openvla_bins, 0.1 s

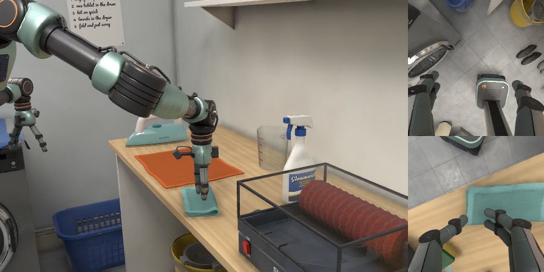R -2 160 1253, 3 96 27, -11 -26 96, 28, tips 0 -23 145, 12 22 147, -12 22 147. L -681 42 1684, 3 96 26, 94 6 -33, 126, tips 0 75 145, 12 -74 147, -12 -74 147. Camera 1352, -3 -96 -26

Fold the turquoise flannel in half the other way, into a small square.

126 136 131 129 128 128 56 128 128 128 128 128 128 128 128 128 128 128 128 128 128 128 255 128 128 128 128 128 128 128 128 128
